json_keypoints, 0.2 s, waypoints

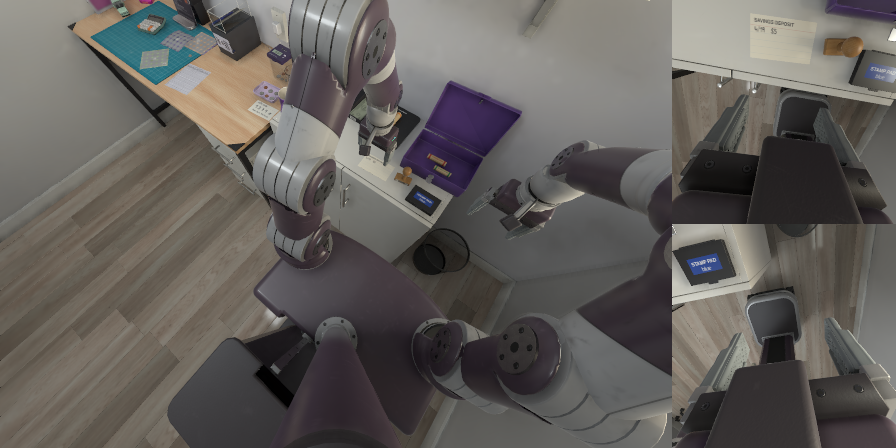R 390 -139 226, 0 0 -100, 0 -100 0, 94. L 421 225 171, 12 0 -99, 0 -100 0, 81. Camera -14 35 743, 28 22 -93, 62 -78 0
{"right": {"points": [390.1, -139.0, 345.7, 389.9, -82.0, 225.6, 389.9, -196.0, 225.7]}, "left": {"points": [406.4, 225.2, 289.7, 420.6, 174.3, 170.7, 420.7, 275.3, 170.4]}}

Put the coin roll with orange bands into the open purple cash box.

{"right": {"points": [390.0, -139.0, 345.4, 389.9, -82.0, 225.4, 389.9, -196.0, 225.5]}, "left": {"points": [442.5, 239.1, 273.5, 468.4, 190.3, 156.4, 468.5, 287.3, 156.2]}}
